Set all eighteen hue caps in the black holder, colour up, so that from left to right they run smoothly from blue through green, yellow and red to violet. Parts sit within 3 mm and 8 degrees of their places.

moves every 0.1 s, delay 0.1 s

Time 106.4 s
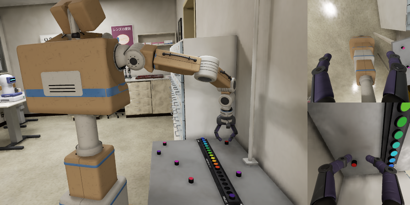C513 R590615514505598521403500524031t500476646i500524646e552518466 L430548590500600500596500471126t500575646i500426647e379467570

R510510523509503496500
R504507510
R500502503502501499500
hold
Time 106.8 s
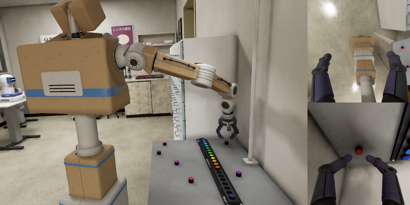C513 R596619525510594534404500528031t500476646i500524646e550525472 L430548590500600500596500471126t500575646i500426647e379467570

hold
hold
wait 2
R497497498
hold
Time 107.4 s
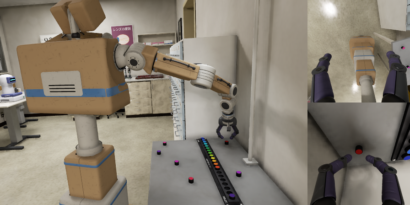C513 R596619526510593534404500528031t500476646i500524646e550525472 L430548590500600500596500471126t500575646i500426647e379467570

hold
R497498499
hold
R498501499
R498507500
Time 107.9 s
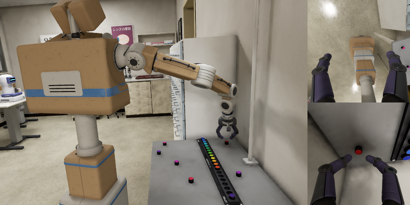C513 R596619525510593534404500528031t500476646i500524646e550525472 L430548590500600500596500471126t500575646i500426647e379467570

R498512501
R497513501
R497509500
hold
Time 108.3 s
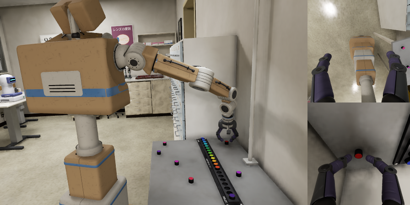C513 R596624526510593535404499528031t500476646i500524646e549529476 L430548590500600500596500471126t500575646i500426647e379467570

hold
hold
R498498498t500505500i500495500
hold
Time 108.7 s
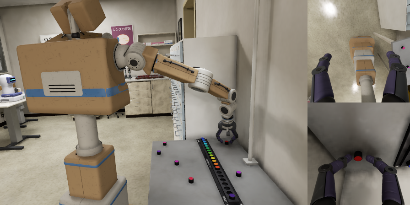C513 R596625526510593534404500528031t500476646i500524646e548530476 L430548589500600500596500471126t500575646i500426647e379467570

Rt500505500i500495500
Rt500505500i500495500
Rt500505500i500495500
Rt500505500i500495500
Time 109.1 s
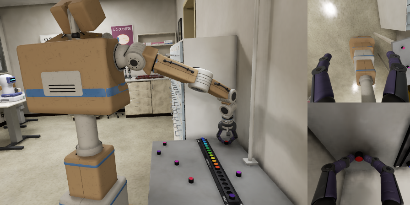C513 R596625526510593534404500528019t500483646i500518647e548530477 L430548590500600500596500471126t500575646i500426647e379467570

Rt500503499i500495498
Rt500506497i500489496
Rt500510495i500483493
Ri500484493
R497493499t500511496i500484494
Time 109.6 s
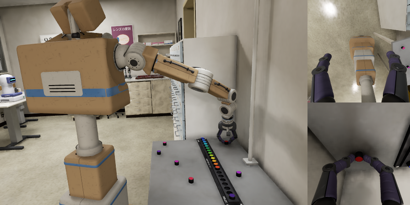C513 R596625526510593534404500528016t500484646i500517646e548530477 L430548590500600500596500471126t500575646i500426647e379467570

R497483497
R495476489501498499500
R489474473502497499500
R483479459503496499500
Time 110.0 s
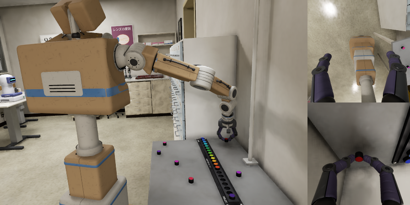C513 R596620525510593535404500527015t500485646i500517646e550526471 L430548590500600500596500471126t500575646i500426647e379467570

R478486451503495499500
R475494451503494500500
R474499450503494501500
R476499449503495501500
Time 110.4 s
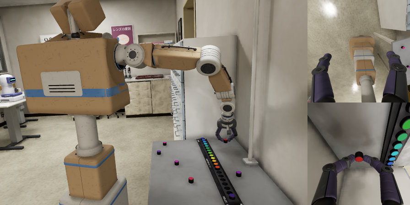C513 R588615507510592538402501521015t500485646i500517646e553506457 L430548589500600500596500471126t500575646i500426647e380467570

R477498448503495500500
R478497448503495500500
R477498448503495500500
R478498450504495499500
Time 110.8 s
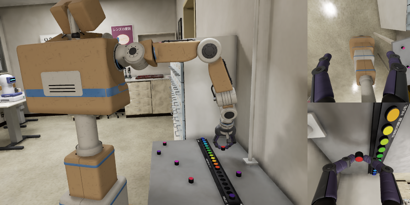C513 R578615485506591542401500514015t500485646i500517646e553498457 L430548590500600500596500471126t500575646i500426647e380467570

R478499450504495499500
R478499449503495500500
R478500449503495500500
R479502454503496500500
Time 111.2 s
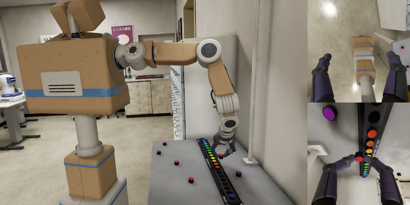C513 R569615465503589545400500508015t500485646i500517646e552503453 L430548589500600500596500471126t500575646i500426647e380467570

R483506465503497500500
R489510479502498499500
R495511490
R499508498
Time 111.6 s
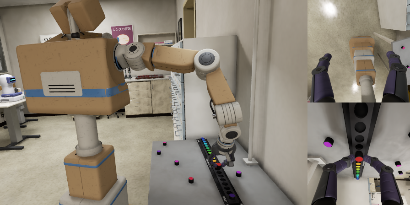C513 R562618450501587549400500503015t500485646i500517646e547513444 L430548589500600500596500472126t500575646i500426647e380467570

R499504500
R499500500
hold
hold
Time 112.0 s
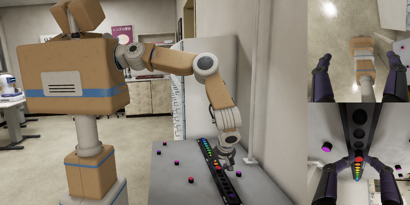C513 R562620449502587549400500503015t500485646i500517646e546515443 L430548589500600500596500471126t500575646i500426647e380468570

hold
hold
R499499500
hold
R499499500
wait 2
R499500499
R499502499
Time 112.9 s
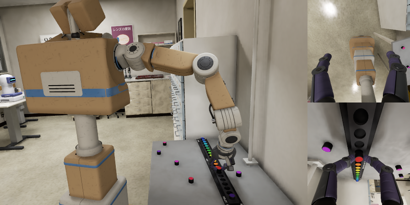C513 R563621449502587549400500503015t500485646i500517646e546515443 L430548589500600500596500471126t500575646i500426647e380467570

R499502498
R499501498499500500500
R499502500497500500500
R499502502494500500500
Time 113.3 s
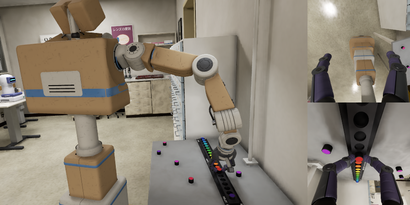C513 R563622449501588548400500503015t500485646i500517646e546516442 L430548589500600500596500471126t500575646i500426647e380467570

hold
hold
hold
hold
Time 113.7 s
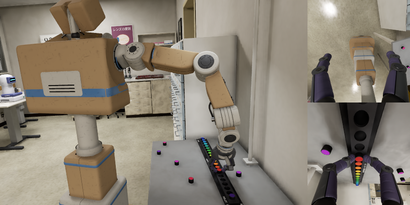C513 R563623449501590544400500503015t500485646i500517646e547514445 L430548590500600500596500471126t500575646i500426647e380467570

Rt500505498i500492497
Rt500499500i500499500
Rt500498500i500502500
Rt500497500i500505500
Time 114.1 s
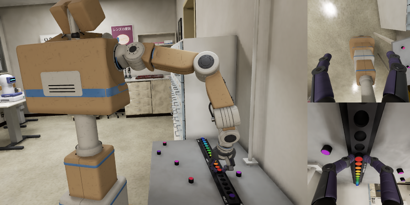C513 R563623449501590544400500503017t500483646i500517646e547514445 L430548589500600500596500471126t500575646i500426647e380467570

Rt500493500i500508500
Rt500493500i500509501
Rt500496500i500508501
Ri500502500
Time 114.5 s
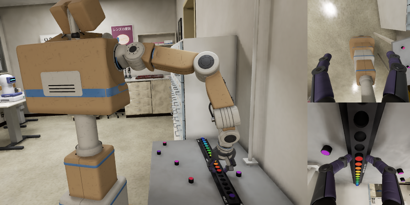C513 R563623449501590544400500503032t500476646i500525647e547514445 L430548589500600500596500471126t500575646i500426647e380467570

R498493500499500500500i500499500
R496483499497500500500i500498500
R486479497493500500500
R471481493488500500500i500499500
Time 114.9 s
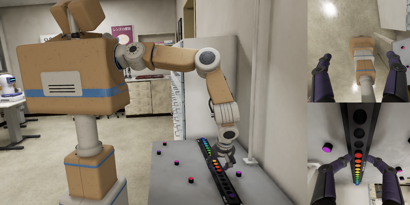C513 R562619449501591541400500503033t500475646i500525647e549510446 L430548589500600500596500471126t500575646i500426647e380467570

R458487490484500500500
R452493489483500501500
R451497489483499501500
R452500488483499501500
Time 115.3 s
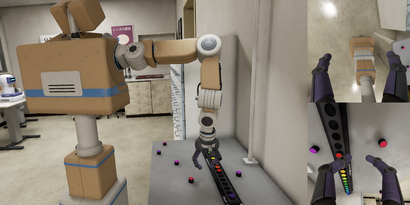C513 R545615445502598520400501503032t500475646i500524647e552499455 L430548590500600500596500471126t500575646i500426647e380467570

R459504490485500501500
R473509494490500501500
R486509497494500501500
R494504499
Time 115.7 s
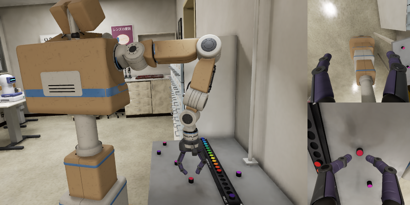C513 R531618441501600502400501502032t500475646i500524647e552499456 L430548589500600500596500471126t500575646i500426647e380467570

hold
hold
hold
R500506499
R501513500
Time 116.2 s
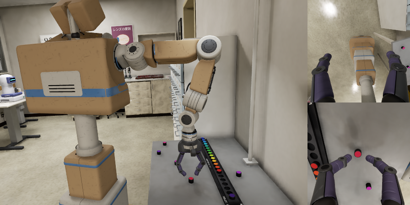C513 R530619441500600500400500503032t500475646i500524647e552499455 L430548589500600500596500471126t500575646i500426647e380467570

R500515500
R499511499
R499505499
hold
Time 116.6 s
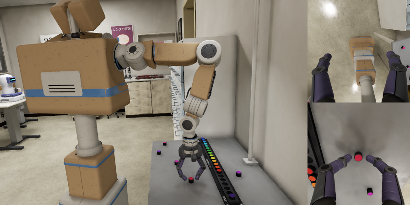C513 R531625441500600500400500503032t500475646i500524647e552503453 L430548589500600500596500471126t500575646i500426647e380467570

hold
Rt500505500i500495500
hold
Rt500505500i500495500
Rt500505500i500495500
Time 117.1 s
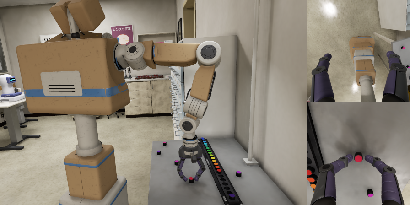C513 R531625441500600500400500503025t500479646i500521647e551504452 L430548590500600500596500471126t500575646i500426647e380467570

Rt500505500i500495500
Rt500505500i500495500
Rt500503499i500496499
Rt500506497i500490496
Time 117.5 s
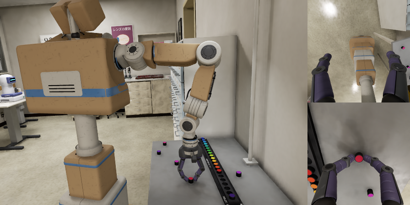C513 R531625441500600500400500503018t500483647i500518647e551504452 L430548589500600500596500471126t500575646i500426647e380467570

Rt500510495i500484493
Ri500484493
R499497500t500511496i500484494
R500489500
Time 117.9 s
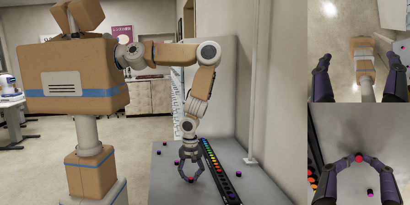C513 R531625441500600500400500503015t500484646i500516646e551504452 L430548589500600500596500471126t500575646i500426647e380467570

R503480499501500500500i500484494
R515476500503500500500
R529477500505500500500
R541485501506500500500
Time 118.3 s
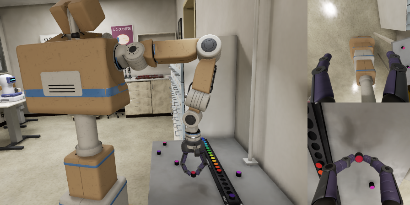C513 R535618442500600503400500503015t500484646i500516646e552498456 L430548590500600500596500471126t500575646i500426647e380467570

R547492502506500500500
R547498502506500500500
R544500502505500499500
R533505501504500499500
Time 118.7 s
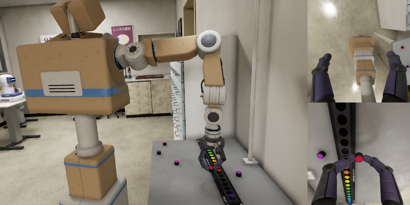C513 R555615443500599511400499503015t500484646i500516646e553495458 L430548589500600500596500471126t500575646i500426647e380467570

R520509500
R508510500
R501508500
R499504500
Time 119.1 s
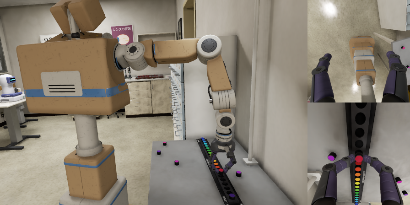C513 R563619443500599514400500503015t500484646i500516646e552498455 L430548589500600500596500471126t500575646i500426647e380467570

hold
hold
hold
R498501499
R498504498
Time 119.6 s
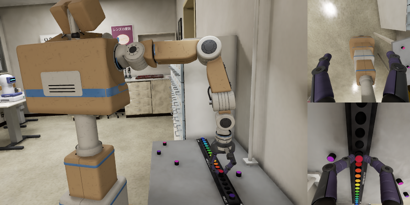C513 R563620443500599513400500503015t500484646i500516646e552500455 L430548590500600500596500471126t500575646i500426647e380467570

R499503498
R499501498
R499501500498500500500
R499502501495500500500
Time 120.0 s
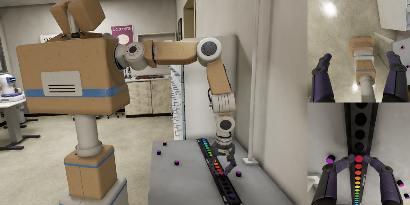C513 R562622443500599513400500503015t500484646i500516646e552501454 L430548589500600500596500471126t500575646i500426647e380467570

R499501501495500500500
hold
hold
hold
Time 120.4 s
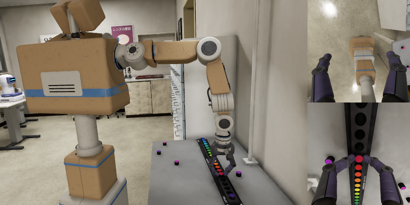C513 R562623443500600508400500503015t500484646i500516646e552500455 L430548590500600500596500471126t500575646i500426647e380467570

Rt500505498i500492497
Rt500499500i500499500
Rt500498500i500502500
Rt500496500i500504500
Rt500493500i500508500
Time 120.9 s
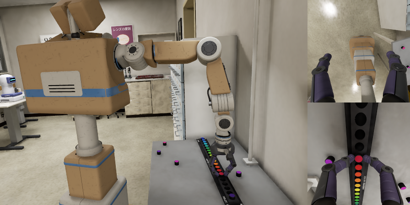C513 R563623443500600508400500503018t500482646i500517646e552500455 L430548589500600500596500471126t500575646i500426647e380467570

Ri500508501
Ri500508501
Rt500499500i500503500
R498492500i500499500
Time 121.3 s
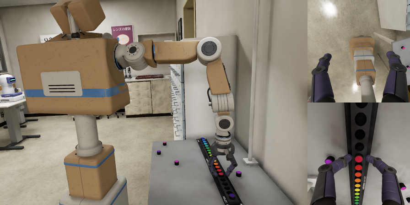C513 R563623443500600508400500503033t500475646i500525647e552500455 L430548589500600500596500471126t500575646i500426647e380467570

R496482502
R490478512
R481482529501500500500
R474489541
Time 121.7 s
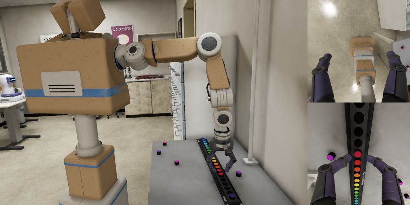C513 R561618445500600508400500503032t500475646i500524647e553495458 L430548589500600500596500471126t500575646i500426647e380467570

R471494545
R471497546
R471498546501500500500
R470499546
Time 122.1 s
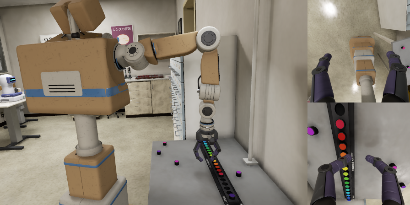C513 R550615464501600509400500503032t500475646i500524647e553489462 L430548590500600500596500472126t500575646i500426647e380467570

R470499546
R470499546501500501500
R470499546
R469499547
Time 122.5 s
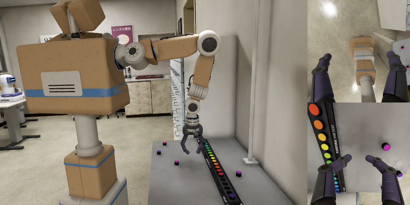C513 R539615483501600510400500503032t500475646i500524647e553493461 L430548590500600500596500471126t500575646i500426647e380467570

R471498545
R471498545e489573493
R471498545500500499500
R470499546e484567532
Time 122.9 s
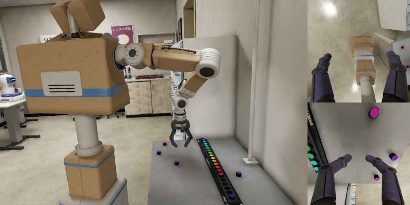C513 R527615503500599511400499503032t500475646i500524647e551515456 L430548589500600500596500471126t500575646i500426647e380467570

R469499546500499500500e485550548
R470499546500499500500e487532557
R472500545e487520558
R476503537e489510549
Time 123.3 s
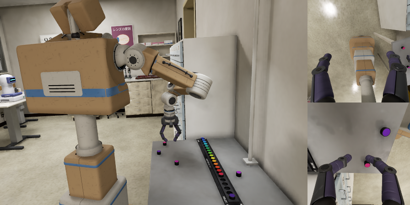C513 R515615523500599512400499503032t500475646i500524647e545537473 L430548590500600500596500471126t500575646i500426647e380467570

R483508524e492505532
R491509512501500499500e495502516
hold
R498500500
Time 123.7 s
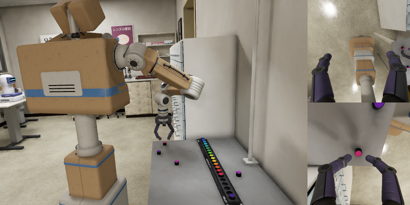C513 R508619534500599512400500503032t500475646i500524647e541540488 L430548590500600500596500472126t500575646i500426647e380467570

hold
hold
R500505500e501499501
R500512500e501499501
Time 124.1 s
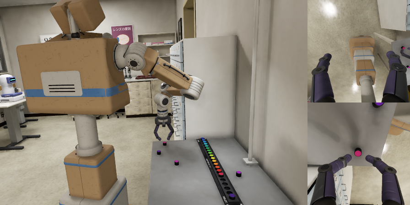C513 R508619535501599512400500503032t500475646i500524647e541540488 L430548589500600500596500471126t500575646i500426647e380467570

R500514500
R500510499
R499505499
R499501499
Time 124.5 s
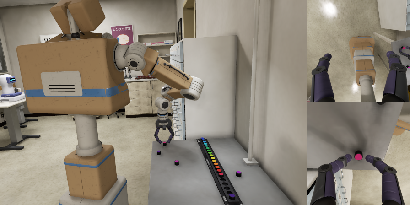C513 R508624535501599512400500503032t500475646i500524647e541540488 L430548590500600500596500471126t500575646i500426647e380467570

hold
hold
Rt500505500i500495500
hold
Rt500505500i500495500
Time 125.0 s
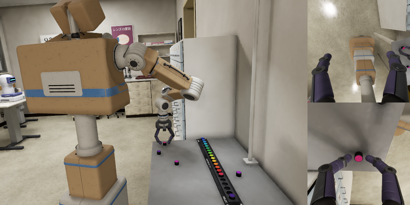C513 R508625535501599512400500503030t500476646i500523647e541540487 L430548590500600500596500471126t500575646i500426647e380467570

Rt500505500i500495500
Rt500505500i500495500
Rt500505500i500495500
Rt500503499i500495498
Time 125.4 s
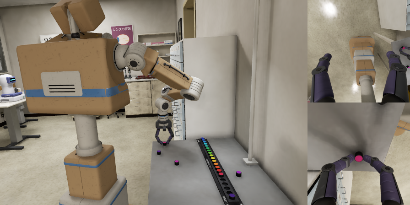C513 R508625535501599512400500503018t500483647i500517647e541540487 L430548590500600500596500471126t500575646i500426647e380467570

Rt500506497i500489495
Rt500510495i500483493
Rt500511495
R499497499t500511496
